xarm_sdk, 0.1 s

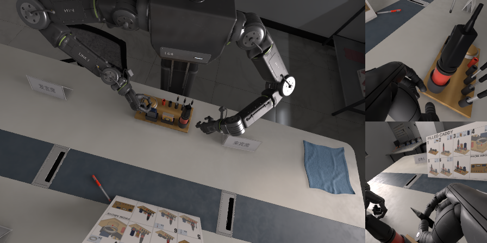R 261 -118 246, -19 85 -50, 98 13 -14, 1, tips 15 29 90, 16 47 92, 5 37 52, -9 35 47, -18 36 43. L 260 141 151, -69 -13 -71, -51 78 36, 11, tips 14 -23 90, 15 -56 91, 5 -36 62, -8 -33 56, -17 -33 50. Base. Camera 623 -45 935, -40 10 -91, -7 99 14
right.set_servo_cartesian([260.8, -117.9, 246.0, -164.3, -58.6, 84.2])
right.set_gripper_position(10)
right.move_thumb(14.7, 28.7, 89.7)
right.move_index(16.1, 47.1, 91.7)
right.move_middle(5.4, 37.5, 52.4)
right.move_ring(-8.7, 35.3, 46.7)
right.move_little(-18.4, 35.5, 42.6)
left.set_servo_cartesian([260.4, 141.4, 151.4, 152.8, -37.3, -129.4])
left.set_gripper_position(114)
left.move_thumb(14.3, -22.7, 90.5)
left.move_index(14.5, -55.9, 91.4)
left.move_middle(5.5, -36.3, 61.9)
left.move_ring(-8.0, -33.4, 55.8)
left.move_little(-17.5, -32.9, 49.8)
base.move(0.0, 0.0, 0.0)

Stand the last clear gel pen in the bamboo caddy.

right.set_servo_cartesian([222.2, -91.1, 245.4, -164.5, -67.4, 84.5])
right.set_gripper_position(0)
right.move_thumb(15.5, 33.5, 87.7)
right.move_index(16.7, 42.2, 89.3)
right.move_ring(-8.9, 35.4, 46.6)
right.move_little(-18.0, 35.5, 42.5)
left.set_servo_cartesian([260.2, 141.3, 151.4, 152.8, -37.2, -129.4])
left.set_gripper_position(117)
left.move_thumb(14.3, -22.5, 90.5)
left.move_middle(5.5, -36.3, 62.0)
left.move_ring(-8.0, -33.3, 55.8)
left.move_little(-17.3, -32.9, 49.8)
base.move(0.1, 0.0, 0.0)
